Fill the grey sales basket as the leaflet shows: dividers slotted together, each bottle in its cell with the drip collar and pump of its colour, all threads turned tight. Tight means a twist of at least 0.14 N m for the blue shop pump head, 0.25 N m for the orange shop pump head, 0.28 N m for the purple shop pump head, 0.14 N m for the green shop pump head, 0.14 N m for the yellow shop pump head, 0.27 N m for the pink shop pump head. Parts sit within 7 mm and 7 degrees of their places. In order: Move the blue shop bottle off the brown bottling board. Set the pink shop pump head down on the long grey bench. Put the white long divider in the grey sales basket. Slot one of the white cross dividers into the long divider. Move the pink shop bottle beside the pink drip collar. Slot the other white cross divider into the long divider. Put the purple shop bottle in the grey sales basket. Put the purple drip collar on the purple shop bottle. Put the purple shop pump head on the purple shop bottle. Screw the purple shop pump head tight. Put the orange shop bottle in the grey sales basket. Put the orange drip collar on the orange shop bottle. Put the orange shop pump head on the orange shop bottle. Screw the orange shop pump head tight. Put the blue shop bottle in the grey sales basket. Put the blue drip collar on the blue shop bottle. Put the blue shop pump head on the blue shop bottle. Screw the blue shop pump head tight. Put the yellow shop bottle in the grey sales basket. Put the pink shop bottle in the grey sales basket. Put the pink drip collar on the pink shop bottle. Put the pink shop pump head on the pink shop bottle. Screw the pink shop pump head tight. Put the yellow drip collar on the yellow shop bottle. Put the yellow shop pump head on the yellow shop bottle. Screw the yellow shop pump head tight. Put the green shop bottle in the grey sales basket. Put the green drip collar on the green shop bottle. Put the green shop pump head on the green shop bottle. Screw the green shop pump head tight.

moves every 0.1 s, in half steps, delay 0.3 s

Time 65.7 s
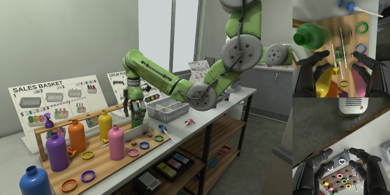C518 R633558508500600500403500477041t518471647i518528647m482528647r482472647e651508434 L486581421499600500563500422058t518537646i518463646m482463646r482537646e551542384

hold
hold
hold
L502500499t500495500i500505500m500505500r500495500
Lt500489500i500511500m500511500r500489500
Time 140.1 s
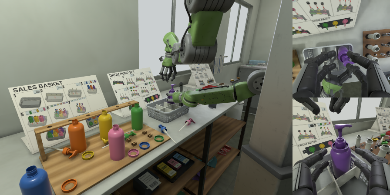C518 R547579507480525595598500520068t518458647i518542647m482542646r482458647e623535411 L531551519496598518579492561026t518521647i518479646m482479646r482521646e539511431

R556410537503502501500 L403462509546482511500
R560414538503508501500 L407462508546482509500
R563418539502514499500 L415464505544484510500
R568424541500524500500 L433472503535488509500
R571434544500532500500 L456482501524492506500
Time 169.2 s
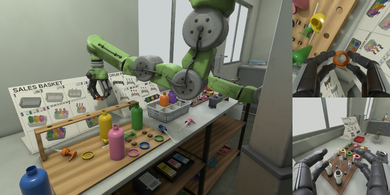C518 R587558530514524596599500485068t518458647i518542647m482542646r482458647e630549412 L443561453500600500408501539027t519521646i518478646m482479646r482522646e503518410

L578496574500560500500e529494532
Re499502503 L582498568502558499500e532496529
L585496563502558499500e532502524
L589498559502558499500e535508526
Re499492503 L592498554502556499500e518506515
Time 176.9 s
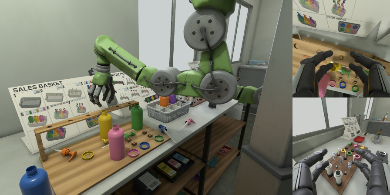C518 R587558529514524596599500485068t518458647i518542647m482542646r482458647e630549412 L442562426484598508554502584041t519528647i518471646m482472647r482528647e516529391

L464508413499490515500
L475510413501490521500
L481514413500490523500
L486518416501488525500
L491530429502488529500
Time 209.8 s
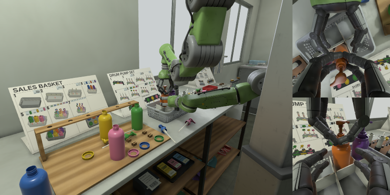C518 R532581491469524592595500531068t518458647i518542647m482542646r482458647e618534409 L530570497500600500402500478000t518508641i518497639m482481645r482519645e539524422

L509498501500458500500r500498501
L510498505500440500500m500502500
R500500506 L511498507500430500500m500503500r500497500
R497502522 L511498507500428500500r500497499
R495504532 L509500507500426500500m500504499
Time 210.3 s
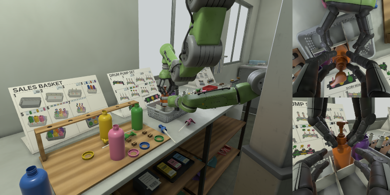C518 R532581491469524592595500531068t518458647i518542647m482542646r482458647e618534409 L532570498501600500414500450022t518519646i518481646m482479647r482521648e539524423

R493504534 L508498510500426500500m500504499r500496499
R492506531 L507498508500436500500m500505499r500496499
R491506527 L506498504500450500500
R494504519 L503498503500468500500r500496498
L502500499500486500500m500505498
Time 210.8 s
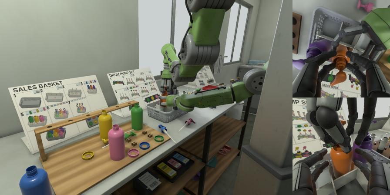C518 R531583499470524592595500531068t518458647i518542647m482542646r482458647e613534413 L534570501500600500464500407022t518519646i518481646m482479647r482520648e540525426

Lr500495498
Lm500505498
Lm500505498
Lr500494498
Lm500506498
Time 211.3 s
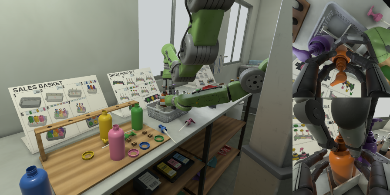C518 R530583502469524592595500531068t518458647i518542647m482542646r482458647e611533415 L534570501501600500478500402022t518519646i518481646m482480647r482521647e540526427

hold
L502498499r500494498
Lr500493498
hold
Lm500507498
Rt500503500i500497500m500497500r500503500
Rt500508500i500492500m500491500r500508500
Rt500508500m500492500 Lr500492498
Rt500508499i500488499m500488499r500512499
Rt500516496i500476494m500474494r500525494 Lm500508498
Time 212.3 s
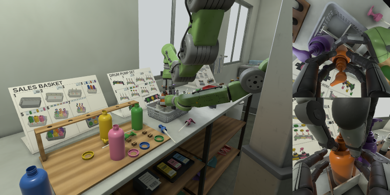C518 R530583502469524592595500531063t518461647i518540647m482540646r482460647e611533415 L534570502501600500478500402022t518519646i518481646m482480647r482520647e540526427

Rt500525491i500462486m500460485r500540485
Rt500527491i500460484m500457483r500543483 L501500497500504500500r500491498
Rt500525491i500462485m500458484 L501500496500522500500
Rt500523492i500464486m500460485r500541484 L499498492501544502500
R501500497t500522493i500465487m500461486r500539486 L496500489503570501500r500490497
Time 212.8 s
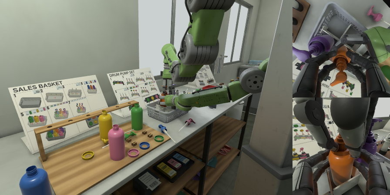C518 R530583502469524592595500532047t519469646i518532646m482535646r482465646e611533415 L534570501501600500477500403022t518519646i518481646m482481646r482521647e540525427

Rt499521493i500466488m500462486r500538486 L493500488502590499500r500490497
Ri500467488m500462487 L491500488500598500500
Rm500463487 L490500489500600500500r500490497
Ri500467489r500538487 L487500492500600500500m500508498r500489497
L485500495500600500500
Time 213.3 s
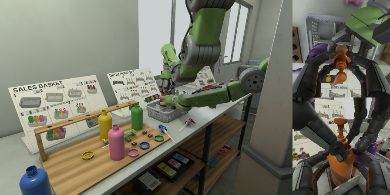C518 R530583502470524592595500531047t519469646i518532646m482535646r482465646e611533415 L533570499500600501427501432022t518519646i518481646m482481647r482520647e540525424

L487498498500602500500
L487500500501602502500
L486500503501600502500
L488500507500600500500m500510497
L491500510500600500500
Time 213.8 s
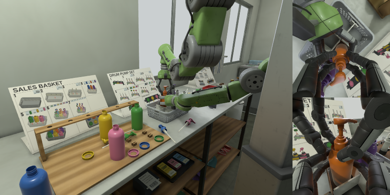C518 R530583502470524592595500531047t519469646i518532646m482535646r482465646e611533415 L528570498501600500405501531022t518519646i518481646m482479647r482519647e538522423

Re500502500 L491500512503600501500m500511497e495476510
L493498511503600501500
L498498511501600502500m500512496
R504498499 L500498513500600500500r500491497
L503500514502600499500m500513496
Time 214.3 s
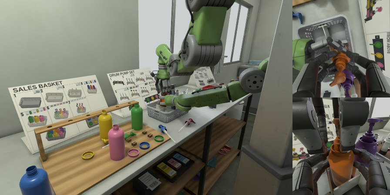C518 R529583502470524592595500531047t518469646i518532646m482535646r482465646e611533415 L525571501501600500470500595022t518519646i518481646m482479647r482519647e537517425

L503498514503600501500r500491497
L507498512503600501500
Ri500467488m500462487r500539486 L510498511502600499500m500513496
L512498510502600499500
L515498507503600501500
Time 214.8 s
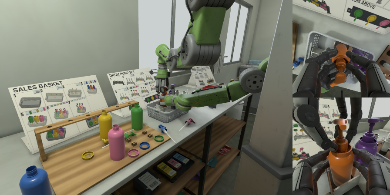C518 R529583502470525592595500531047t518469646i518532646m482535646r482465646e611533415 L526571505501600499561500579022t518519646i518481646m482480647r482520647e537512429

L515498505503598501500
L513498502502580499500r500490496
L511498500500558500500m500512496
L506498500500530500500r500489496
Lr500488496
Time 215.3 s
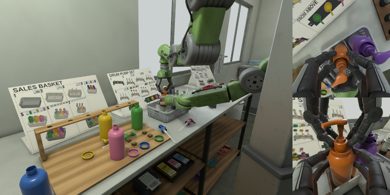C518 R530583502470525592595500531047t518469646i518532646m482535646r482465646e611533415 L529571507501600500600499502022t518519646i518481646m482481647r482521647e538508430

hold
Lr500487496
Lt500503500i500497500m500508496r500490496
Lt500505500i500495500m500505496r500492496
Li500496500m500504497
Lm500504498r500493497
L502494499m500503498
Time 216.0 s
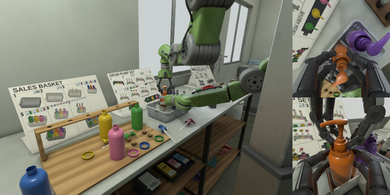C518 R530583502470525592595500531047t518469646i518532646m482535646r482465646e611533415 L530571507501600499599499489026t518521646i518479646m482481646r482521646e538508430

L502480499m500503499r500494498
L502464495m500502499
L503448486r500495498
L504442475m500498501r500500501
L504448475500500500500m500495502r500506502
L503456480500496500500r500506502
